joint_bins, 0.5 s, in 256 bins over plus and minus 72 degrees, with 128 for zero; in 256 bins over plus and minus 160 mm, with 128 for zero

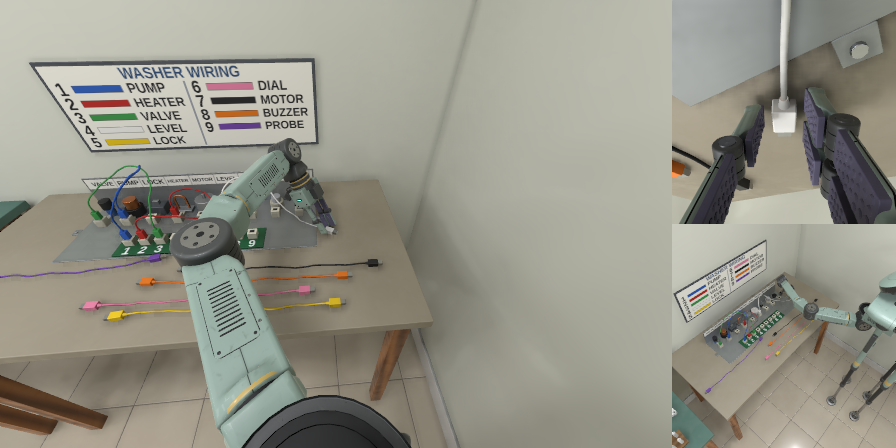R joints -35 90 89 58 63 95 -83, 827 -24 24, -24 -41 -88, 86 -51 0, 29. Torso joints 601. Base. Head -5 42. Camera 239 -7 554, 74 -6 -67, -9 -100 0

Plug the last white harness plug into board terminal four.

128 128 128 128 128 128 128 0 128 128 128 128 128 128
